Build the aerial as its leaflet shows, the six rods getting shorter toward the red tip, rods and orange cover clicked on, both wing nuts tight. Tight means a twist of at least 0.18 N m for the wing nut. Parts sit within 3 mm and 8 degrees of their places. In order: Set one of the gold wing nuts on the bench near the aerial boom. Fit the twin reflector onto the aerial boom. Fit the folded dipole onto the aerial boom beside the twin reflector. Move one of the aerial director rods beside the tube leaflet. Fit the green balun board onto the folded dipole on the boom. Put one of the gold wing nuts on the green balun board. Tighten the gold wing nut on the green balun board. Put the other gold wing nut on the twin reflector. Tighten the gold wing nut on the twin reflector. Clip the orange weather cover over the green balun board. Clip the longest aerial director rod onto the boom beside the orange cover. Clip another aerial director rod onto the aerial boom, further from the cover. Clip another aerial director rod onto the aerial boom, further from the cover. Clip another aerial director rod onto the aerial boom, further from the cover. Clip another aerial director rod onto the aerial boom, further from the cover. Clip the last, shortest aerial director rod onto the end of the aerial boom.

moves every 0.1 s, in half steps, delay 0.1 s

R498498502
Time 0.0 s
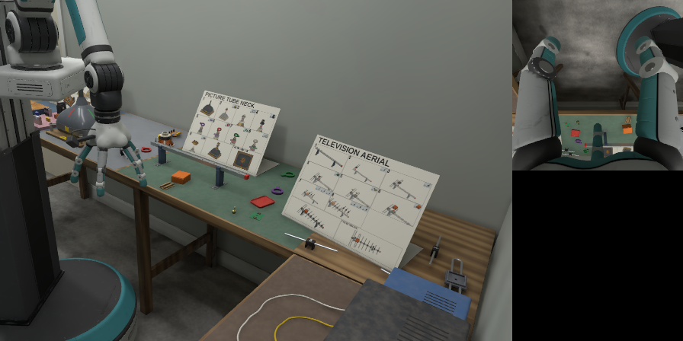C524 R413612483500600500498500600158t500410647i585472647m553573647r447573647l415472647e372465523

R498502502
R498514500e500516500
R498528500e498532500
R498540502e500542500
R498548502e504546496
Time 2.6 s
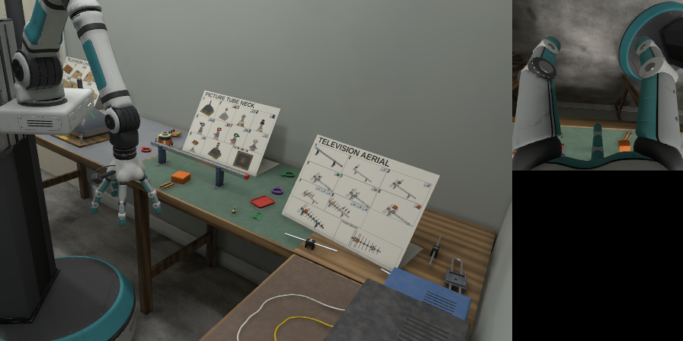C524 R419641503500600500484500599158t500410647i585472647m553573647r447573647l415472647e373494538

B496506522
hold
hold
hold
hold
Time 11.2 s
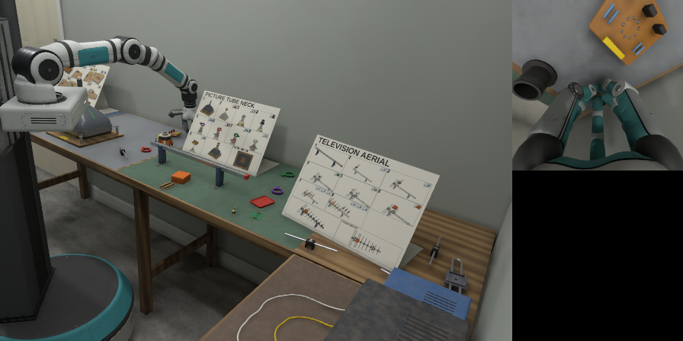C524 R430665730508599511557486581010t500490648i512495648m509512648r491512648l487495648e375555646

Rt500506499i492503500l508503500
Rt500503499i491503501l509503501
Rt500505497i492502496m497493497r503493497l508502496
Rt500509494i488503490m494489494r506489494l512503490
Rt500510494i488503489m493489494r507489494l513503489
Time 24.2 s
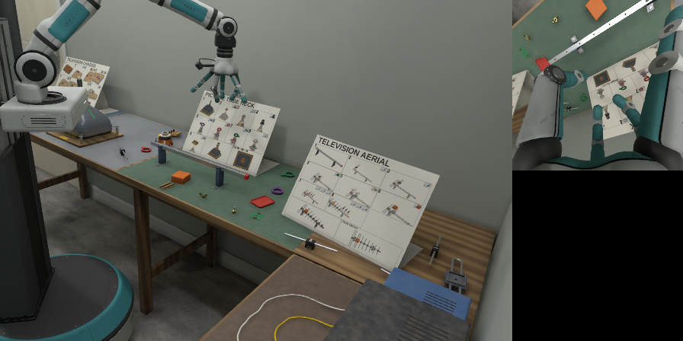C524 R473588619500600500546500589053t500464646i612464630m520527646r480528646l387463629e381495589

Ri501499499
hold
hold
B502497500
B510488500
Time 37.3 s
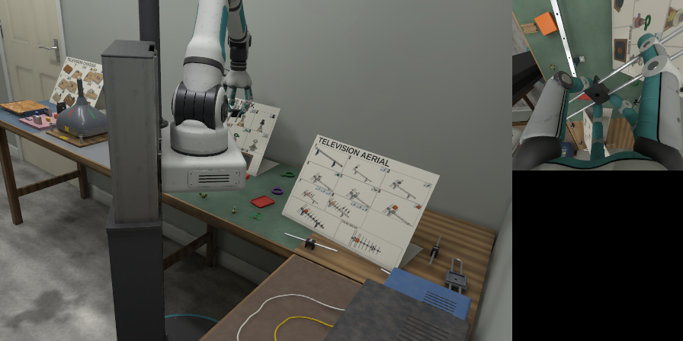C524 R481598618501600500599499487039t500474646i589471645m516523646r484523646l409471645e472485529

R398502532501516502500
R400504535502518501500
R400504535500518500500
R400502535499516502500
R400502535501516502500
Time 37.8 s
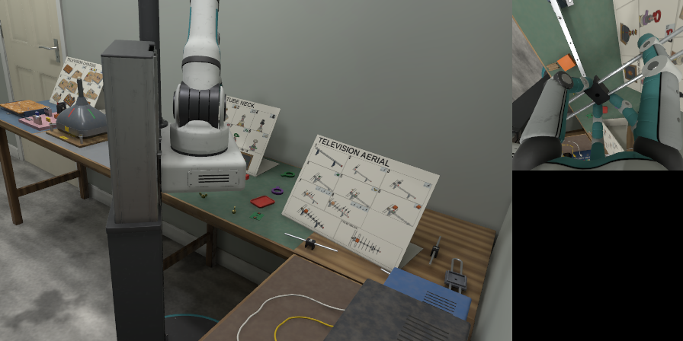C524 R456599627501600500596499473039t500474646i589471645m516523646r484523646l409471645e465489535

R400502533502516501500
R400504533502514501500
R400504535501514502500
R400504535499514502500
R402510533500514500500
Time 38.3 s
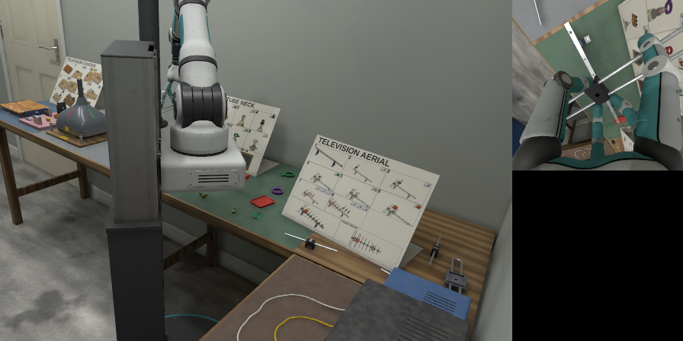C524 R424601638500600499591499457039t500474646i589471645m516523646r484523646l409471645e451501547

R405524532502514501500
R417544527501512502500
R435570522501512502500
R461588513502512501500
R482598505502510501500
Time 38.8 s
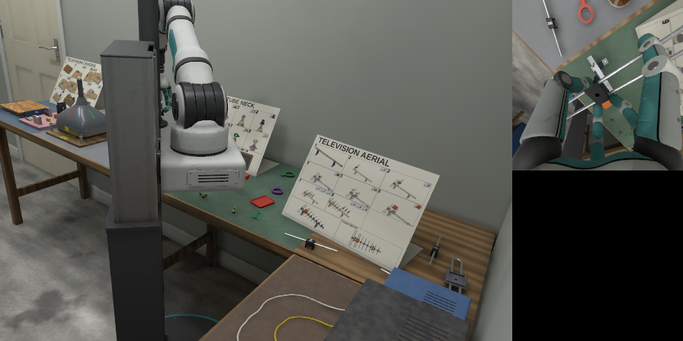C524 R404614646501600499585499447039t500474646i589471645m516523646r484523646l409471645e441514555

R498592501501510502500
R502576499
R503550497502504501500
R503522497
R502504499
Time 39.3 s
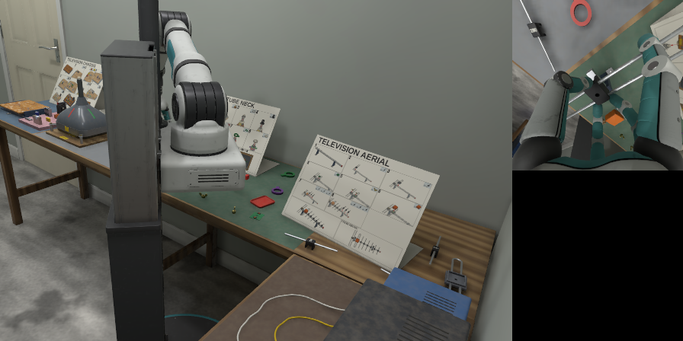C524 R403634646500600500581500442039t500474646i589471645m516523646r484523646l409471645e438526561

hold
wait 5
R503498497
R505498497
hold
hold
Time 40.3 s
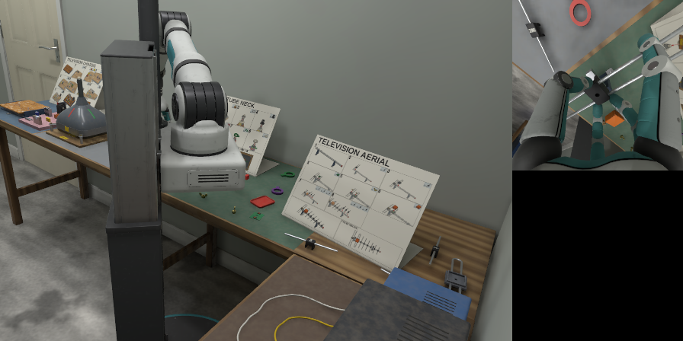C524 R403635646500600500581500442039t500474646i589471645m516523646r484523646l409471645e438526561

hold
R503500497
R502504494
R500506494
R500506492
R502508494
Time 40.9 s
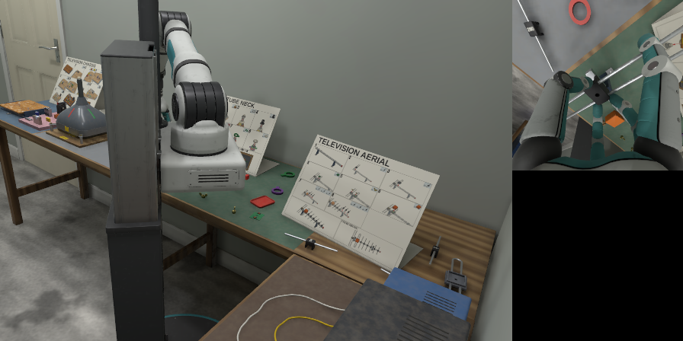C524 R403636646500600500581500442039t500474646i589471645m516523646r484523646l409471645e438526561

R501508498m490487493r510489494l502500500
R501510498
R502508499
R502508499
R503510497
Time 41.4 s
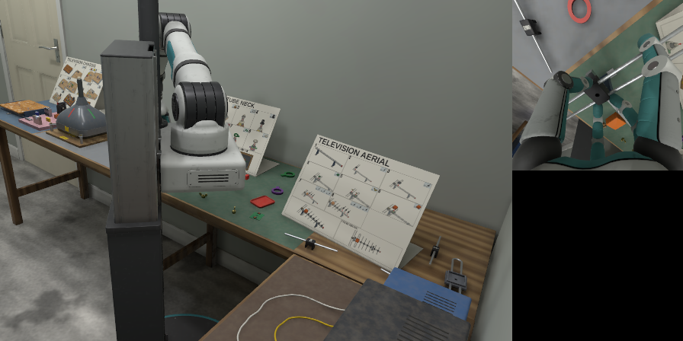C524 R403639645500600500581500442039t500474646i589471645m517523646r484523646l412471645e437527562

R503514497
R503516497
R502510499
R502506499
R503508497
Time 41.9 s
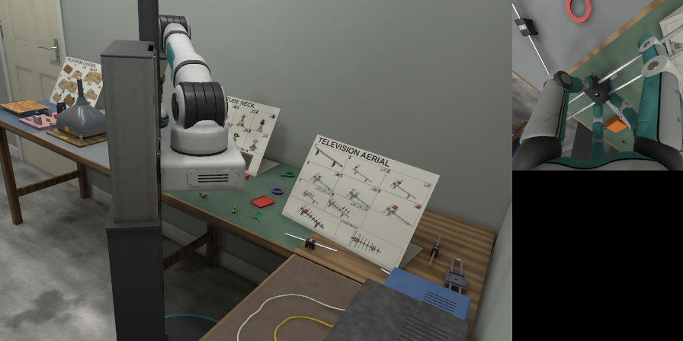C524 R403642645500600500581500442039t500474646i589471645m517523646r484523646l412471645e437529562

R503510497
hold
hold
hold
Rt500509496m494493496r505494497
Rt500501500m499499500r501499500
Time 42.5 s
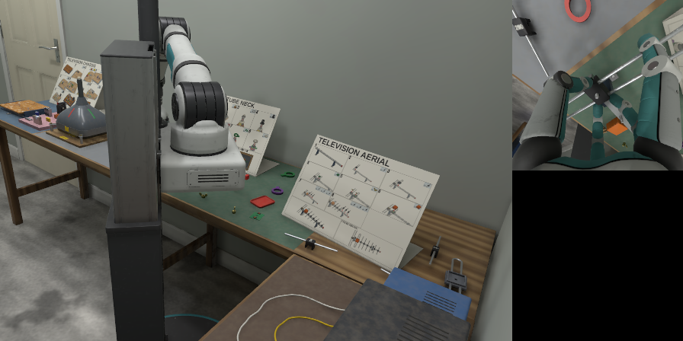C524 R403644645500600500581500442039t500474646i589471645m517523646r484523646l412471645e437530563

Rt500499500m500501500r500501500
Rm501501500r500501500
R502498499t500500499r500501500
Rm501501500r499501500
Rt500496500i503499499m503504500r497504500l497499499
R502498499t500493500i513496493m503505500r496505500l489496494
Rt500493500i516495491m502503500r497504500l483494490
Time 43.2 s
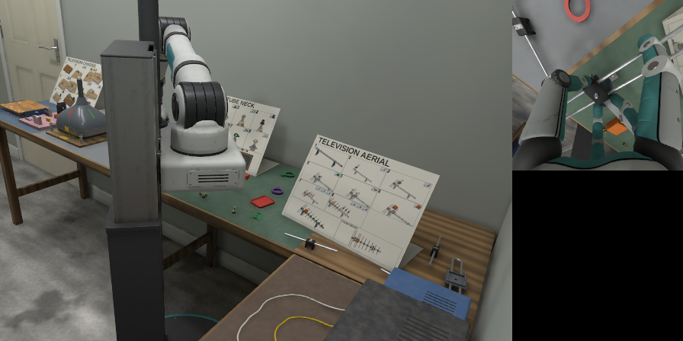C524 R403644645500600500581500442047t500469647i591471644m519526647r482526647l410471644e437530563

Rt500496500i515495490m501502500l484495490
Rt500499500i512496491l489497492
Ri508497493l491498493
Ri506498495
Rl495498496
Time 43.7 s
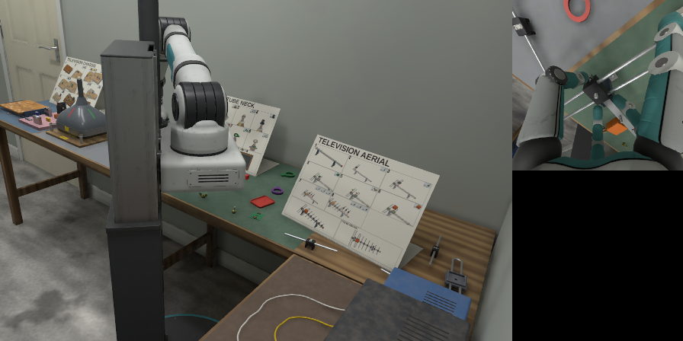C524 R403644645500600500581500442055t500464647i610464632m520529647r479529647l391465632e437530563

hold
hold
R502470499500498500500
R502438499500496500500
R501412498500492500500
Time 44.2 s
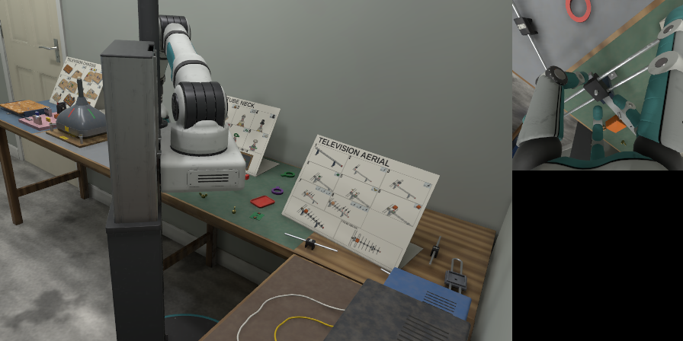C524 R403637645500600501582500443055t500464647i612463630m520529647r479529647l387463629e438526561

R504400495500486500500t500499500m501501500r499501500
R513396491500484500500t500495500m504504500r497504500
R528402483498484499500t500492500m505507500r495507500
R553430468498482499500t500492500m505507500r495507500
R579462453500480500500
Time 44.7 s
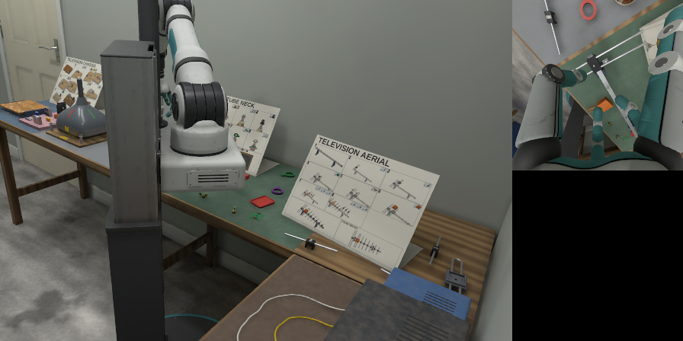C524 R407614642500600501589500455066t500458647i612463630m524533647r476533647l387463629e441513555

R591482446500480500500
R594488445498480499500m501501500
R592490442498480499500
R592492442498478499500
R592492444498476499500
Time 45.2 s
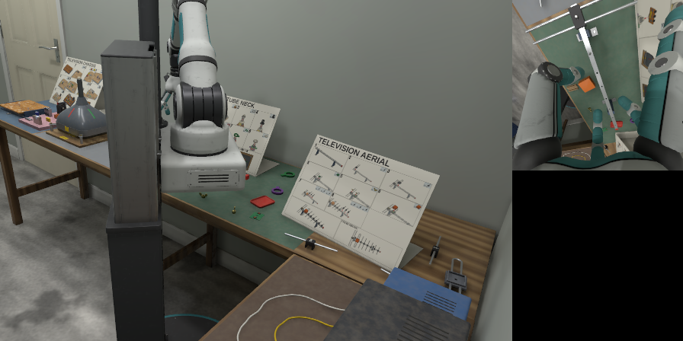C524 R432609627500600501596500473074t500455647i612463630m527537647r474537647l387463629e453496543

R592492444500476500500
R592490442500478500500
R592490442499476498500
R592492444499474498500
R591492446500476500500
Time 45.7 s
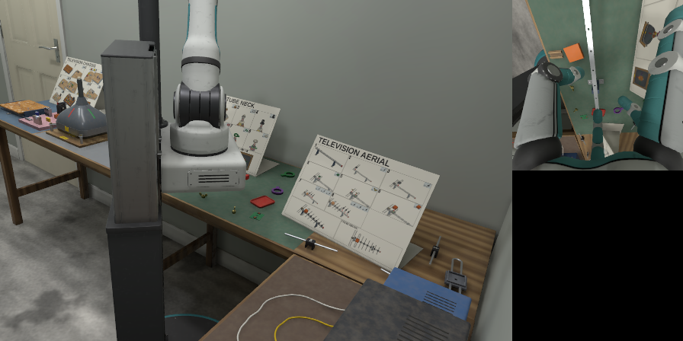C524 R460607610500600500600500499074t500455647i612463630m527537647r474537647l387463629e466484527

R592490444500476500500
R592490442499474498500
R592492442499472498500
R592492444499472498500
R592490444499474498500
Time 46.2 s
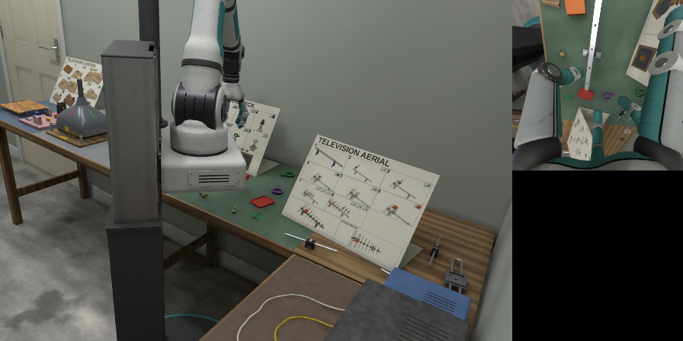C524 R483605596500600500598500522074t500455647i612463630m527537647r474537647l387463629e472480517

R592490444500474500500
R592492444500472500500
R592492444499470498500
R592492444499470498500
R592490444499472498500
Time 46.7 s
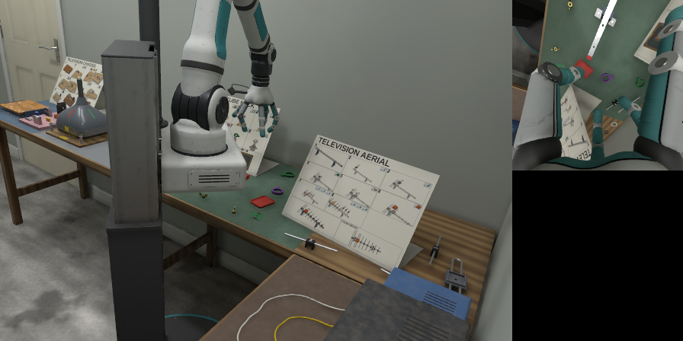C524 R512603579499600501586500550074t500455647i612463630m527537647r474537647l387463629e478477506

R591490442499472498500
R591492442499472498500
R588492437499472498500
R585492433498470499500
R581490430498470499500
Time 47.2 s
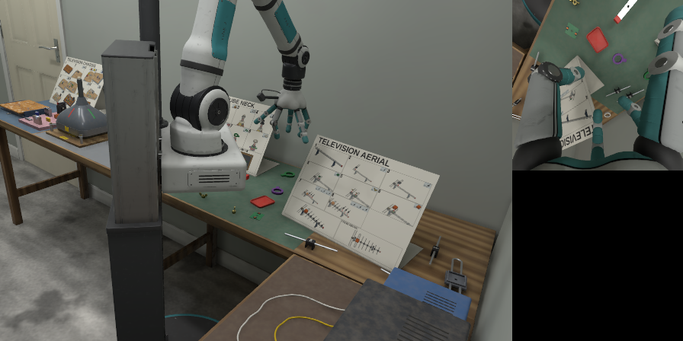C524 R536601562499600500569500572074t500455647i612463630m527537647r474537647l387463629e482477501

R582490428499470498500
R582490428501470498500
R582492428501472498500
R580492428499472498500
R579490430499472498500
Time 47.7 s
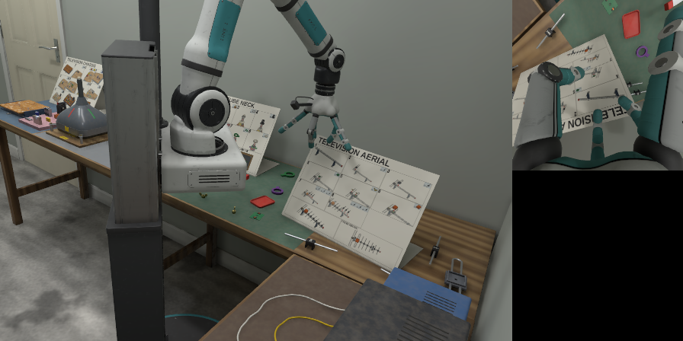C524 R559599542500600501546499589074t500455647i612463630m527537647r474537647l387463629e488478498

R582490428498472499500
R582490428498472499500
R580492428501472498500
R580492428503472497500
R580492428503472497500
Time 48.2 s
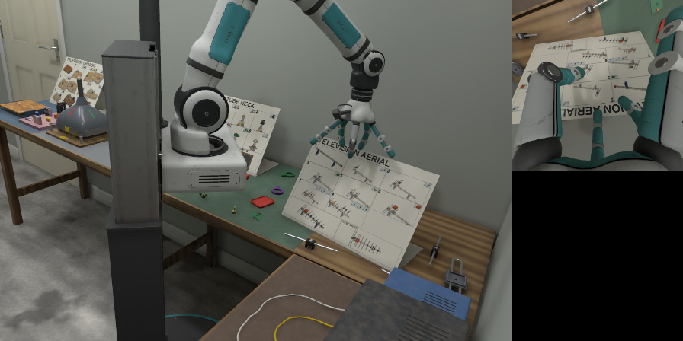C524 R581597522499600502520498598074t500455647i612463630m527537647r474537647l387463629e499480496

R580492428503472497500
R580490428503472497500
R578490427504474499500
R578492427504474499500
R580492428504474499500
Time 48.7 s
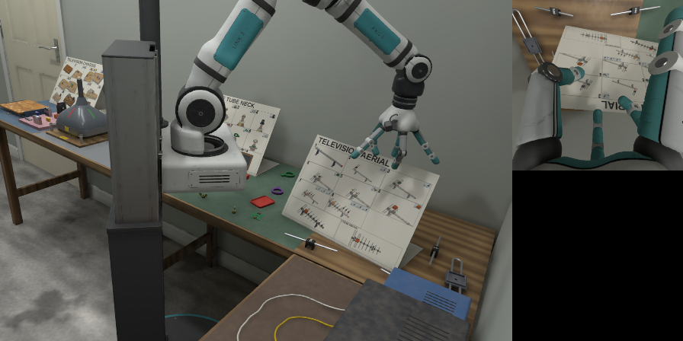C524 R604595503499600507494493600074t500455647i612463630m527537647r474537647l387463629e513487490

R580490428502476499500
R580492428502476499500
R578492427504476499500
R578492427504476499500
R578500429504476499500
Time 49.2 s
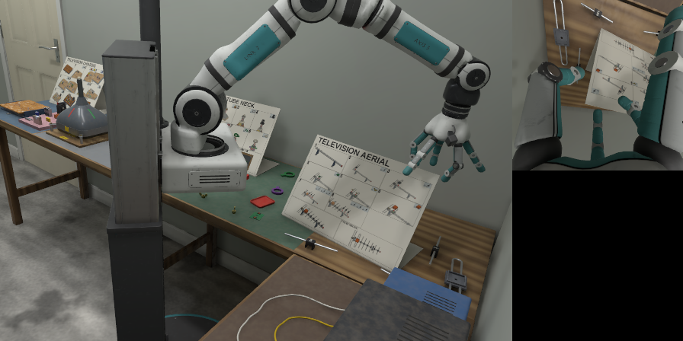C524 R627593483496599510470489595074t500455647i612463630m527537647r474537647l387463629e531501482

R572514434502478501500
R552548453502480501500
R528582475502480499500
R509600490502480499500
R501604498502480501500
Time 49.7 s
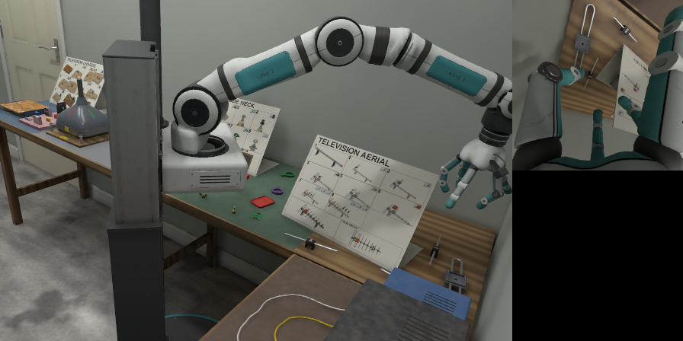C524 R639607472493599512453486587074t500455647i612463630m527537647r474537647l387463629e544518477

R499606502502482501500
R499606502504482501500
R498604499504482501500
R498600499502484501500
R498584499501490498500
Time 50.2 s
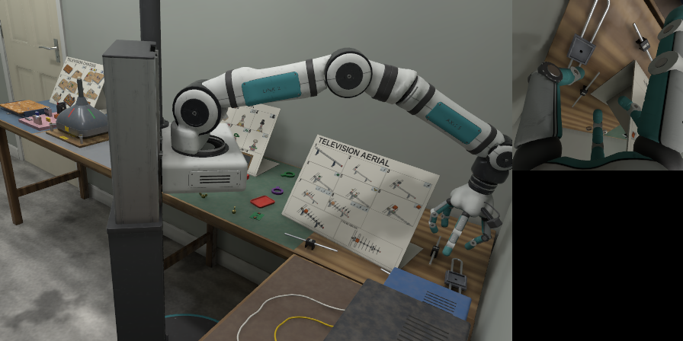C524 R639636472489598513438483577074t500455647i612463630m527537647r474537647l387463629e551534476

R498562501501494498500
R498534499501496498500
R498512499
hold
hold
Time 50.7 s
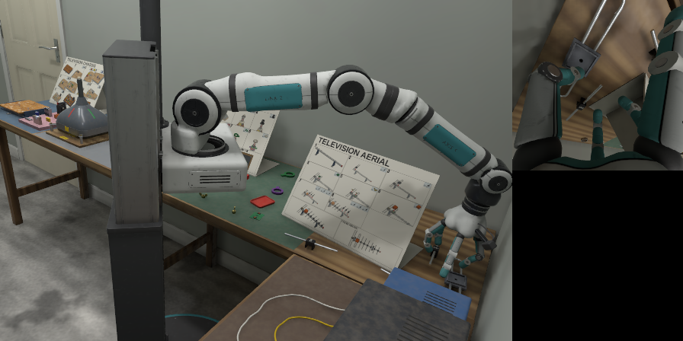C524 R639649472489598513434483574074t500455647i612463630m527537647r474537647l387463629e554544475

R498498501
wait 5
R496498501
R494498500
hold
hold
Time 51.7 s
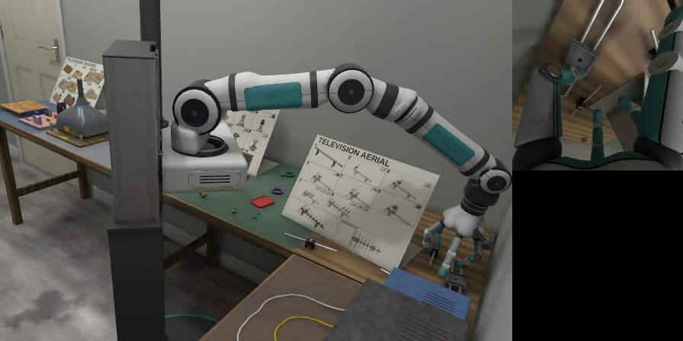C524 R638649472489599513434483574074t500455647i612463630m527537647r474537647l387463629e554543475

R498512501
R499528504
R499536504
R498536501500498500500
R496530499
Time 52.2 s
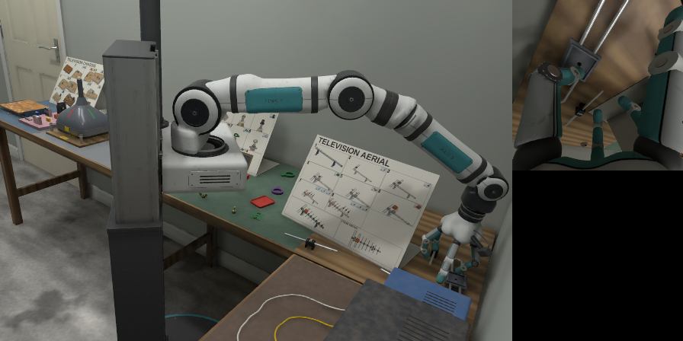C524 R638656473488598513434482573074t500455647i612463630m527537647r474537647l387463629e555548476

R498522499
R498512499
R498504499
R498502501t500499500
R498502501
Rt500498500
Rt500498501
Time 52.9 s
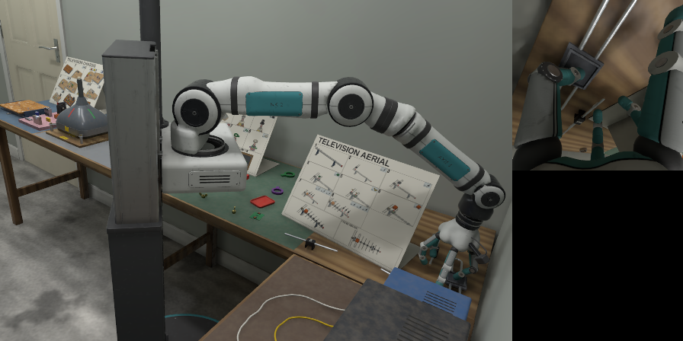C524 R639660472489599513434483573074t500456646i612463630m527537647r474537647l387463629e555551476

Rt500497501
R492500500
R484502499
R478502498
R474502496t500498501
R471502498
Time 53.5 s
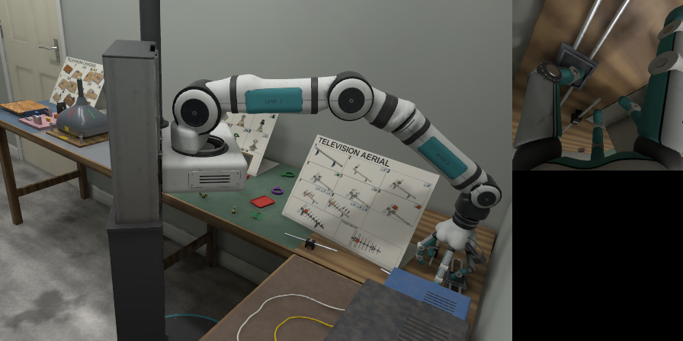C524 R635659472489599512434484573075t500454647i612463630m527537647r474537647l387463629e555546475

R471502498
R470504497
R470504497
R471504498t500501500
R475502499
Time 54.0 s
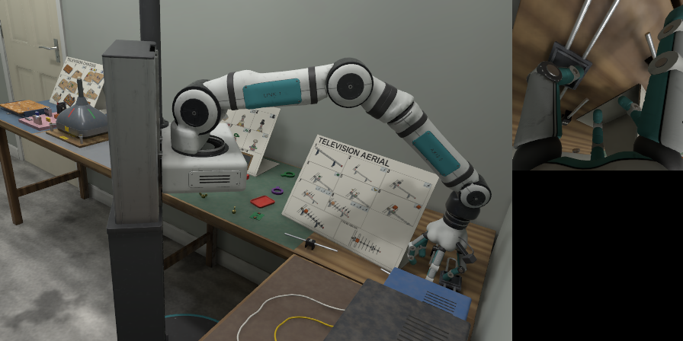C524 R629659471490599512433484573075t500453647i612463630m527537647r474537647l387463629e553539475

R485500500
R492494500
R496488499
R498482499
R498482499
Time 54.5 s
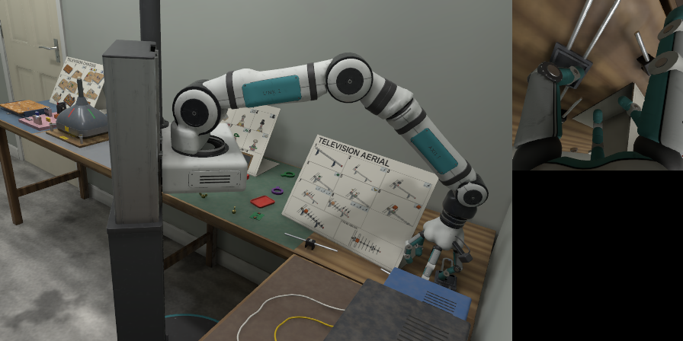C524 R627658471489599513434483573075t500454647i612463630m527537647r474537647l387463629e552537475

R498488499
R498494499
hold
hold
R503500497t500502500m499499500r501498500
R510500495t500506500m497496500r503496500
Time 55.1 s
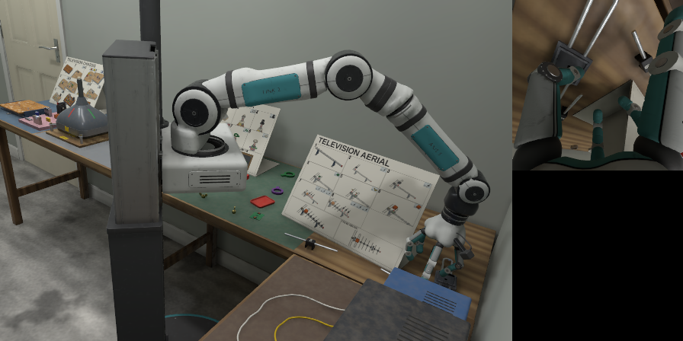C524 R627656471489598513434483573075t500454647i612463630m527537647r474537647l387463629e552536475

R510502495
R506504493t500506500m497496500r503496500
R504508493t500506500m497496500r503496500
R502510494m497496500r503496500
R501510498t500505499m498497499r502497499
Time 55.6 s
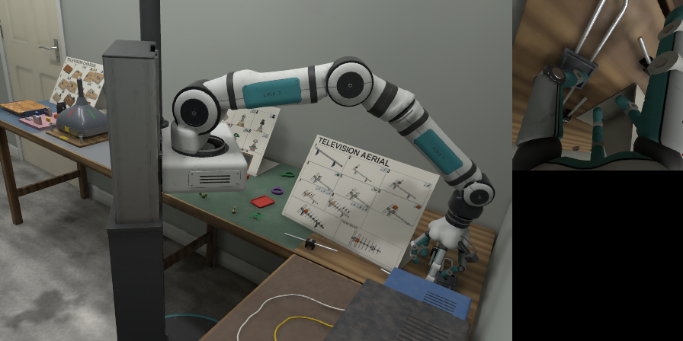C524 R630658470488598513434482573060t500463647i612463630m523531647r477531647l387463629e553540474

R498508499t500501500m499499500r500499500
R496508501m499499500r501499500
R494504500
R490502499
R485502500
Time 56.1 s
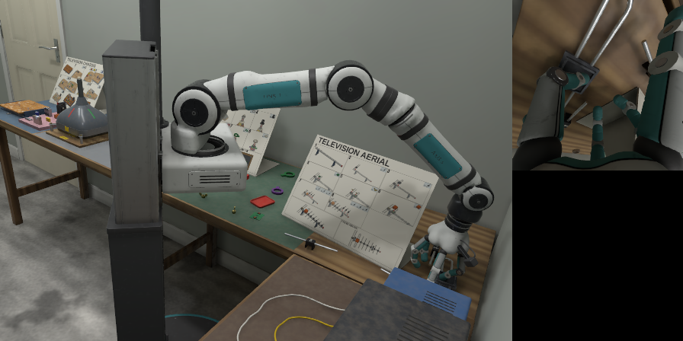C524 R630660469489599513434483573054t500466646i612463630m521529646r479529647l387463629e553540474

R485502500t500498500
R483500501
R483500501
R484502499
R485502500t500499501
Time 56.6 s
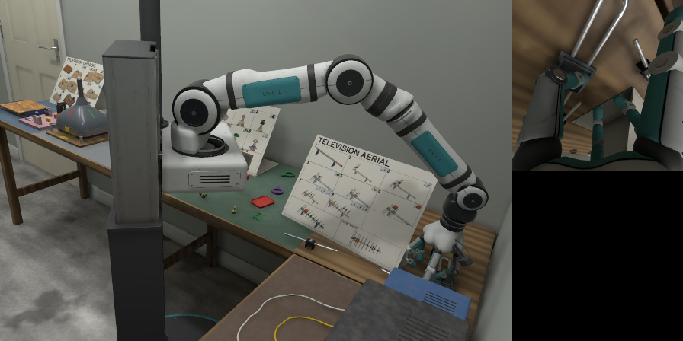C524 R626660469489599513434483573055t500464646i612463630m521529646r479529647l387463629e552537474

R489500501
R494498500
R498494499
R502486499
R506480500t500501500
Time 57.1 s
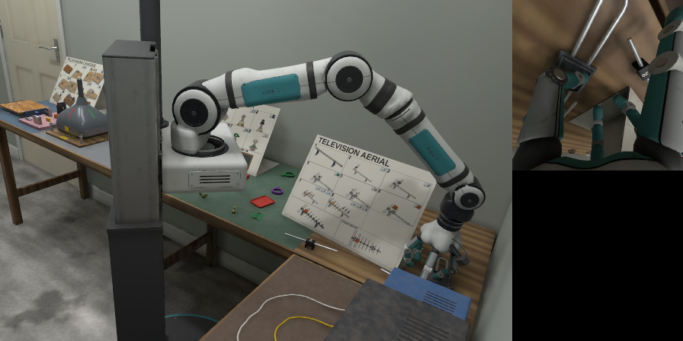C524 R625659469489599513434483573055t500463647i612463630m521529646r479529647l387463629e552536474

R504486499
R502494501
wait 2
R498498499
hold
R499496498500498500500
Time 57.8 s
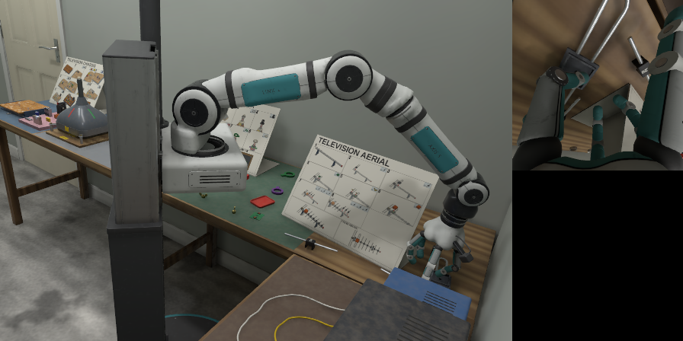C524 R626657469488598513434483573055t500464647i612463630m521529646r479529647l387463629e552535474

R506482495495488496500
R513468491492478491500t500499500m501501500r499501500
R520464489489468486500t500495500m503504500r497504500
R524470484488464486500t500492500m505506500r495506500
R524486484491468487500
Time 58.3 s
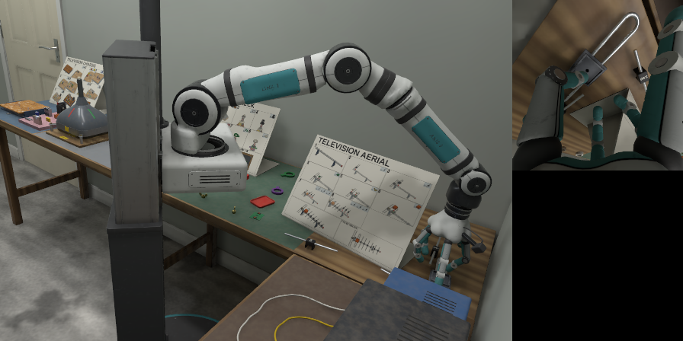C524 R630651467494600505420492559060t500462647i612463630m522531646r478531647l387463629e550532475

R519500487495476490500
R511506493495486494500
hold
R498500499
hold
